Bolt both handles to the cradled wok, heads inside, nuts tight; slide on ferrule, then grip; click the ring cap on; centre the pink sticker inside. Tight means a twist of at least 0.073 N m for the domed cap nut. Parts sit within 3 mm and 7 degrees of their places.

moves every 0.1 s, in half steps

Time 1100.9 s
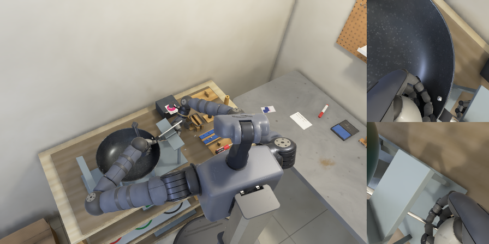C552 R492851487510541409434571524000t517542605i519556607m507545563r489543556l478542551e565792480 L465834470565554553569429487000t518464606i519446608m507456565r490458558l478459553e417791369

hold
hold
hold
L503500499t499499500i500502499
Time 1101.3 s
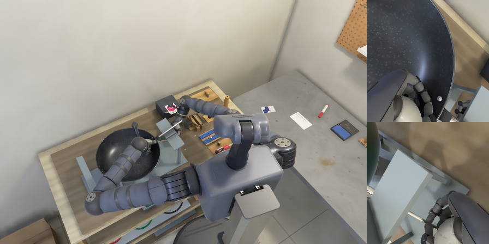C552 R492851487511539408434572522000t517542605i519556607m507545563r489543556l478542551e562792478 L465834470565554553569429487000t518464606i519446608m507456565r490458558l478459553e417791369

L501500498501502503500t500501500i500501500
L499498497509506509500t500502500i500498500
L497498497519512515500t500503500i500497500
L495498496525514518500t500504500i500496500
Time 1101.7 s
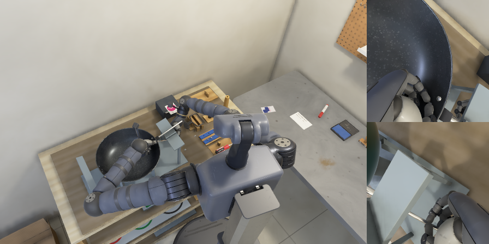C552 R492851487512539408434572522000t517542605i519556607m507545563r489543556l478542551e562792478 L464833470565554554572434479000t519465606i519444608m507456565r490458558l478459553e416790367

L493496492525516518500i500497500
L491494491518516515500t499502499
L487494490509516509500i500498500
L487496490506516505500t499499500i499498500m500500504r500502503l500500502
